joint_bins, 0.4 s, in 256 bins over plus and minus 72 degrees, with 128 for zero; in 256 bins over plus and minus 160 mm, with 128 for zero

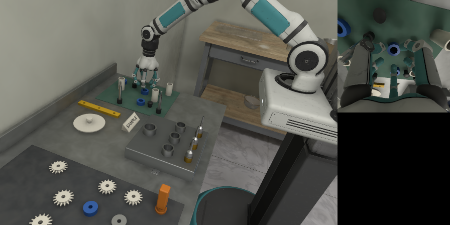R joints 14 55 80 0 45 -147, 669 -149 61, 0 0 -100, -68 73 0, 53, tips 0 -34 147, 33 -10 147, 20 28 147, -20 28 147, -33 -11 147. Torso joints 734. Base. Camera 329 923 638, 15 -82 -54, -95 -27 15

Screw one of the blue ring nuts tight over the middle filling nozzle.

128 130 127 128 127 128 86 128 128 128 128 128 128 128 128 128 128 128 128 128 128 128 128 128 128 128
